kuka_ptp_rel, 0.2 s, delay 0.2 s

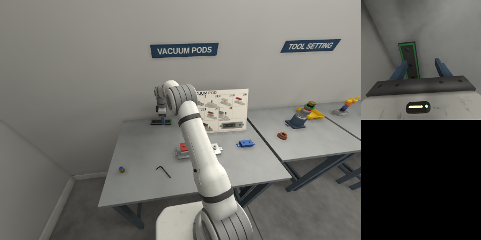R joints -13 51 68 0 61 111, 715 155 71, -1 0 -100, -99 14 1, 74. Torso joints 513. Base. Camera 7 138 691, 74 -11 -67, -15 -99 0

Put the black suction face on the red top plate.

PTP_REL {A1 -0.23, A2 1.82, A3 -2.02, A4 0.00, A5 0.22, A6 0.23}
